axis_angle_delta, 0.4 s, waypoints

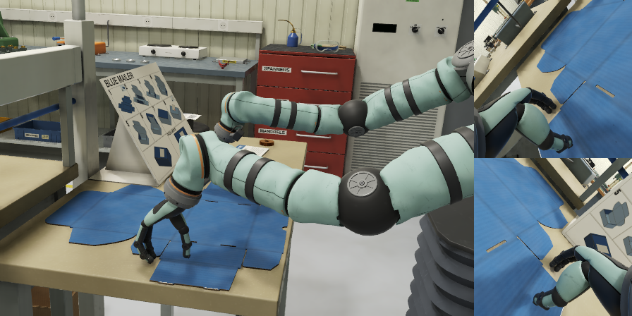R 665 -253 821, -21 0 -98, 98 2 -21, 52, tips 13 7 105, 18 72 106, 4 72 105. L 657 156 821, -21 0 -98, -98 -1 21, 53, tips 12 -7 104, 18 -72 105, 4 -72 105. Base. Camera 412 948 1255, 15 -94 -29, -98 -17 4

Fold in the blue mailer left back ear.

right position: -0.1 0.0 -0.4; thumb: 0.0 0.0 0.0; index: 0.0 0.0 0.0; middle: 0.0 0.0 0.0
left position: -0.1 0.0 -0.3; gripper: 5.3; thumb: 0.1 0.0 0.0; index: 0.0 0.0 0.0; middle: 0.0 0.0 0.0
base: 0.0 0.0 0.0
